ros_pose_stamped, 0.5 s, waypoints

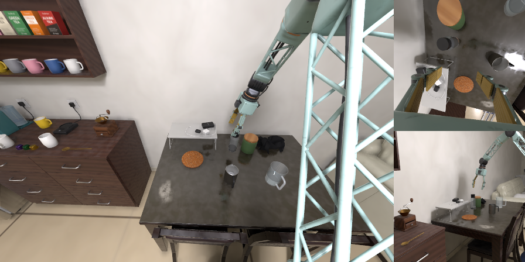R 820 -15 325, 14 21 -97, -99 0 -15, 114. Base. Camera 67 212 859, 80 2 -61, 3 -100 0
pose: {position: {x: 0.8201, y: -0.0148, z: 0.3251}, orientation: {x: -0.705, y: 0.697, z: 0.023, w: 0.126}}
gripper: {position: 0.1145}
base: {forward: 0.0000, left: 0.0000, turn_left: 0.000}

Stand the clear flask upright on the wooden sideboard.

pose: {position: {x: 0.8836, y: -0.1057, z: 0.2680}, orientation: {x: -0.490, y: 0.855, z: 0.071, w: 0.158}}
